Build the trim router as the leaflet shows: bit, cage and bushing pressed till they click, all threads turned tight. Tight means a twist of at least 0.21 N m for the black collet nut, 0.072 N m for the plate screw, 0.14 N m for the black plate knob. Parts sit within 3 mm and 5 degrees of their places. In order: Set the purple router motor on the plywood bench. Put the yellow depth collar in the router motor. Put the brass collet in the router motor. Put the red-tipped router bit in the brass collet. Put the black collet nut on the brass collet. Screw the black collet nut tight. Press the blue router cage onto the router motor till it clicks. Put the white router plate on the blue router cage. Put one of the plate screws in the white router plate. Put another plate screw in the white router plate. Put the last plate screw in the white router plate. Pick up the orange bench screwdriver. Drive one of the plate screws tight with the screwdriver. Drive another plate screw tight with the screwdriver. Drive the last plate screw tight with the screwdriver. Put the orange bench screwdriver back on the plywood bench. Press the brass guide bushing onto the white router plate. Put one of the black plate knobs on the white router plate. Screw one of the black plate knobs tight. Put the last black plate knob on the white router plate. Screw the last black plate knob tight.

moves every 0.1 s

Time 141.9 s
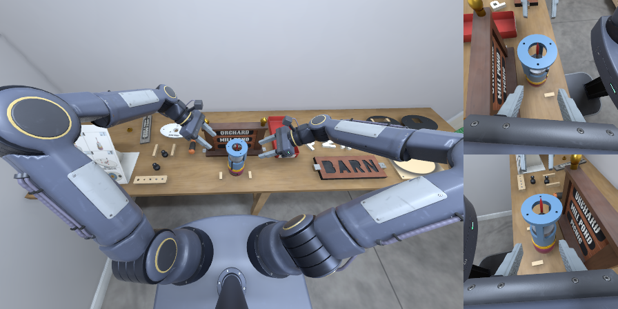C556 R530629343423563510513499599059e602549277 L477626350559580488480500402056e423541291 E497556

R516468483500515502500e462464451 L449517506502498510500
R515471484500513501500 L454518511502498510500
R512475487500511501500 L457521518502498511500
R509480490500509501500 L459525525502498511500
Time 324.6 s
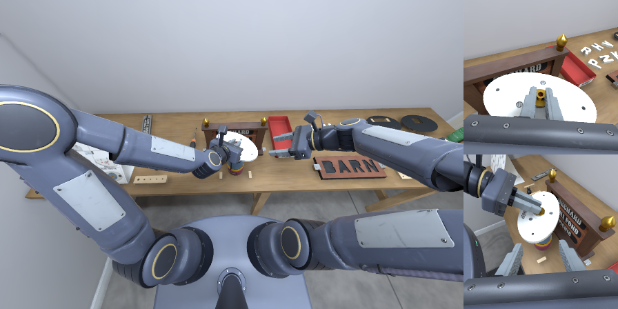C556 R537614337427561529537500593060e578533256 L505626350540552575588500453013e431538289 E497556

hold
L498499499500500501500
L498497499
hold
hold
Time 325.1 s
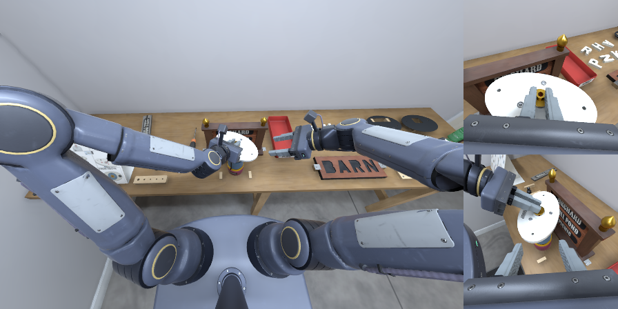C556 R537614337427562529537500593060e578533255 L505625350540553575588500453013e431537287 E497556

L499500499
L499501499
L500502498
L500502498
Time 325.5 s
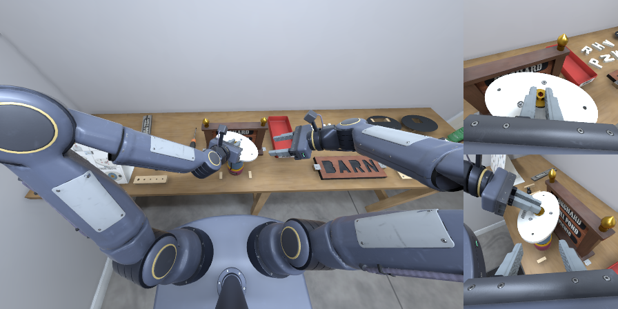C556 R537614337427562529537500593060e578533255 L505625350540553575588501453013e431537288 E497556

L500502498
hold
hold
L500499498
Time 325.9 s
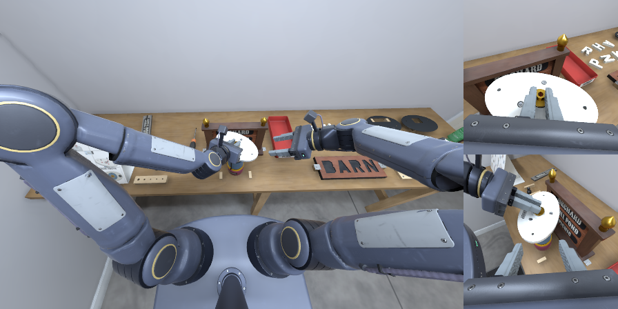C556 R537614337427561529537500593060e578533256 L505626350540552576588501453013e431538289 E497556

L500497498
hold
hold
L500500499
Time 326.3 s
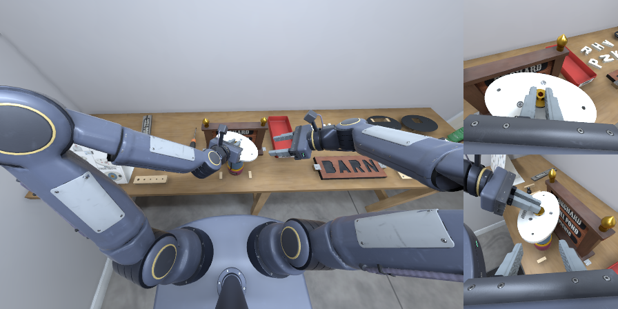C556 R537614337427561529537500593060e578533255 L505625350540553575588500453013e431537287 E497556

L500501499
L500502499
L499503498
hold
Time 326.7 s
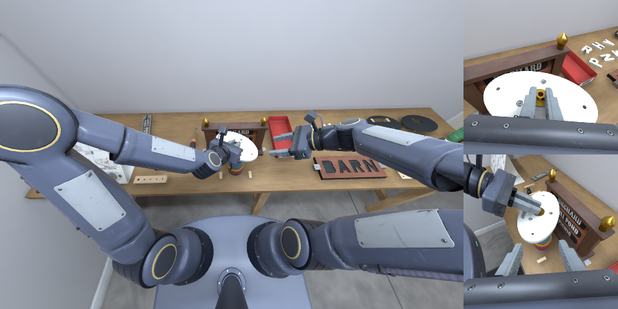C556 R537614337427561529537500593060e578533255 L505626350540553575588500453013e431538289 E497556

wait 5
L499500499
hold
hold
L499499498
L499500498
L499504499
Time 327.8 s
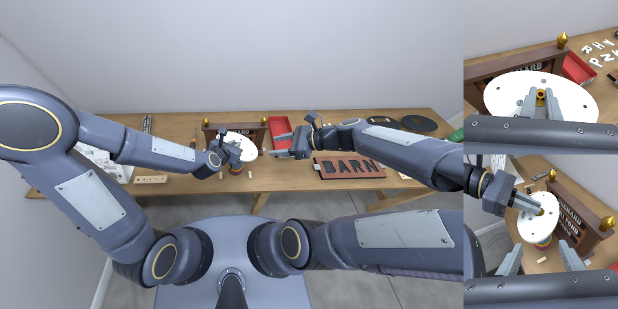C556 R537614337427561529537500593060e578533255 L505626350540552575588500453013e431538289 E497556

L499508499
L499511499
L499513499
L499515499
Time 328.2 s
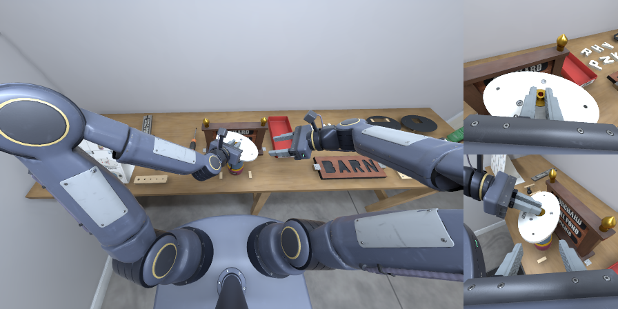C556 R537614337427561529537500593060e578533256 L505627351541550577588501453013e431539292 E497556

L499516499
hold
hold
L499509499
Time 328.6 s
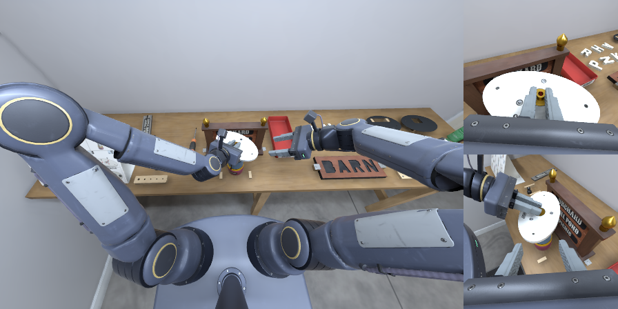C556 R537614337427561529537500593060e578533256 L505627351541549577588501453013e431540293 E497556

L499504498
L499500498
L499497498
hold
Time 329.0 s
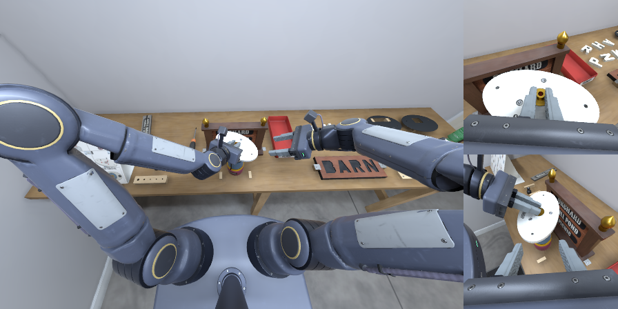C556 R537614337427562529537500593060e578533255 L505627350540553575588500453013e431538290 E497556

L499496498
hold
hold
L499498499
L499499499501500500515
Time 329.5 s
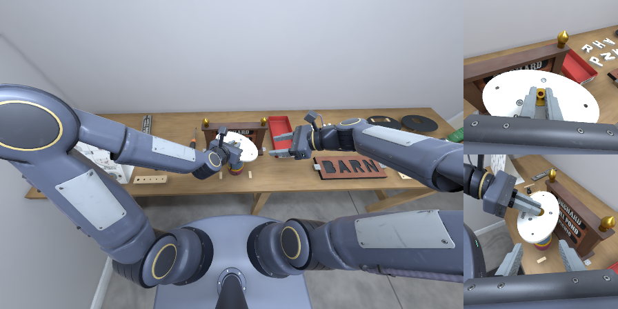C556 R537614336427561529537500593060e578533255 L505627350540553575588500453013e431538289 E497556

hold
hold
hold
L499501498
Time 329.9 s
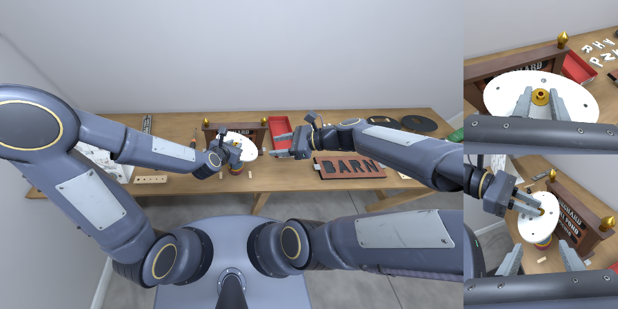C556 R537614337427561529537500593060e578533255 L505627350540553575588501453028e431538289 E497556

hold
L499500498
L495495491
L492489484
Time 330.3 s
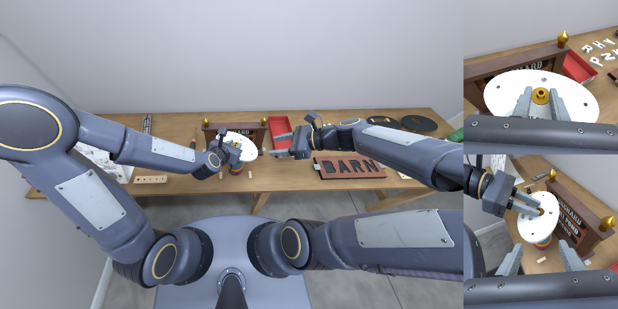C556 R537614337427561529537500593060e578533255 L504627349540553575588501453028e430538288 E497556

L490486481
L491488482
L494493489
hold
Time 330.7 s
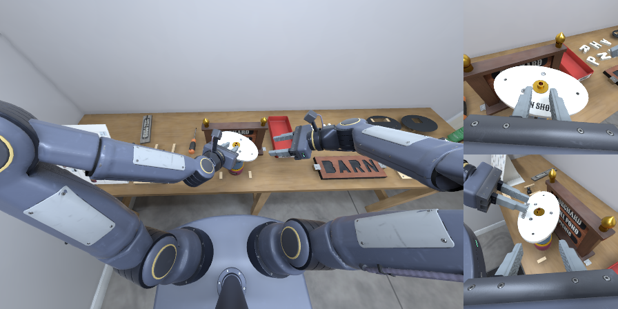C556 R537614337427561529537500593060e578533256 L501622342540553575588501453028e427534278 E497556

hold
hold
hold
hold
L491495503499499500530
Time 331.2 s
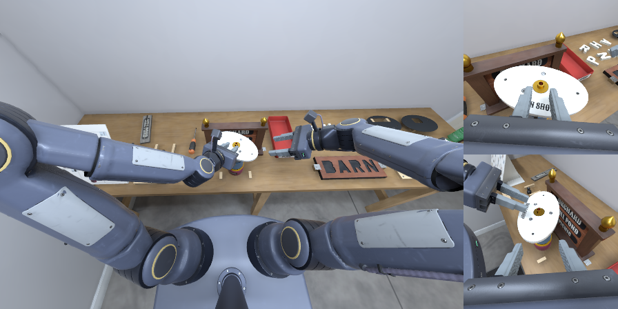C556 R537614337427561529537500593060e578533255 L501622342540553575588501453028e427534278 E497556

L481491508498497501532
L469487513497496501500
L463485516496496501500
L460484517496495502500
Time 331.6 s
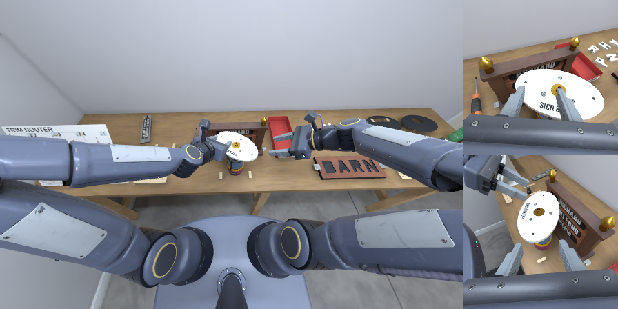C556 R537614337427561529537500593060e578533256 L490618348535557574590500457059e423533267 E497556

L462484516496495502500
L470487513497496502500
L476490510498497501500
L487495505
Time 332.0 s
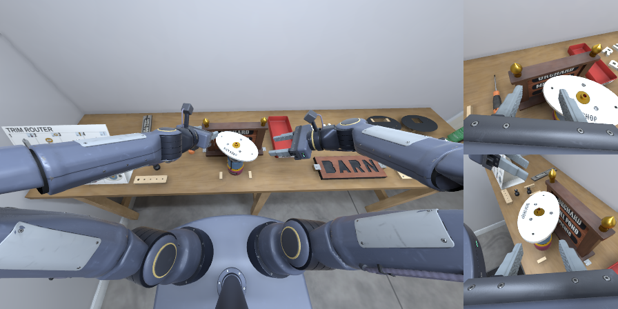C556 R537614337427561529537500593060e578533256 L476612354530561574593500463060e421532258 E497556

L495498501
hold
hold
hold
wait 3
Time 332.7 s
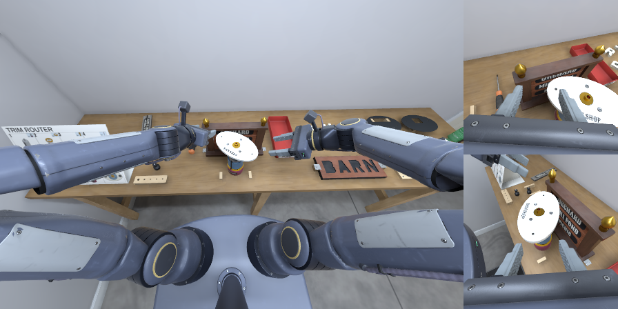C556 R537614337427562529537500593060e578533255 L475612354529561573593500463060e421532257 E497556

B499503500
B495512500
L499499499 B489526500
L497499498500500500500 B482539500
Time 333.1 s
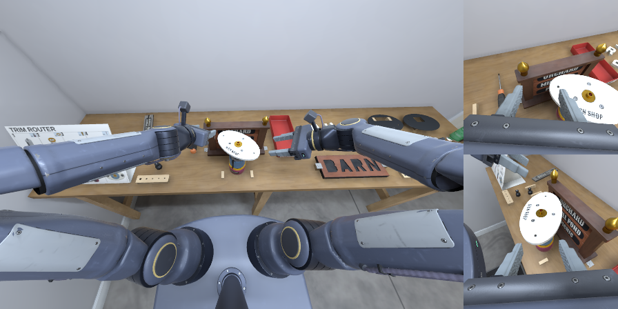C556 R536615336426561529537500593060e576533254 L475612354529561573593500463060e419532256 E497556

B478549500
B476555500
L499499499 B477554500
B478549501
